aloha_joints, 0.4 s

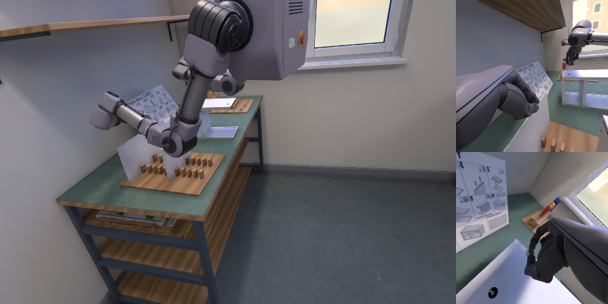R joints 38 2 67 -30 -84 56, 645 -372 1041, 2 -1 -100, 52 -86 2, 3, tips 16 33 108, 22 56 110, 5 45 65, -12 42 58, -28 39 52. L joints 23 5 92 64 -76 -22, 584 100 1058, -2 -66 -75, -76 50 -42, 0, tips 14 -38 123, 20 -48 125, 5 -50 124, -11 -51 122, -37 -88 109. Torso joints 577. Base. Camera -324 776 1417, 49 -73 -47, -86 -50 -11
[0.408, 0.088, 1.603, 1.114, -1.320, -0.389, 0.00, 0.014, -0.038, 0.123, 0.020, -0.048, 0.125, 0.005, -0.050, 0.124, -0.011, -0.051, 0.122, -0.037, -0.088, 0.109, 0.672, 0.027, 1.170, -0.530, -1.460, 0.976, 0.03, 0.016, 0.033, 0.108, 0.022, 0.056, 0.110, 0.005, 0.045, 0.065, -0.012, 0.042, 0.058, -0.028, 0.039, 0.052, 0.577, 0.000, 0.000, 0.000]

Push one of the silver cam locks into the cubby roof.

[0.409, 0.084, 1.602, 1.111, -1.319, -0.389, 0.00, 0.015, -0.042, 0.122, 0.020, -0.051, 0.125, 0.005, -0.049, 0.125, -0.012, -0.051, 0.122, -0.037, -0.088, 0.109, 0.673, 0.030, 1.169, -0.529, -1.460, 0.975, 0.00, 0.017, 0.037, 0.107, 0.022, 0.053, 0.108, 0.005, 0.045, 0.065, -0.012, 0.042, 0.058, -0.027, 0.039, 0.053, 0.577, -0.018, 0.068, 0.000]
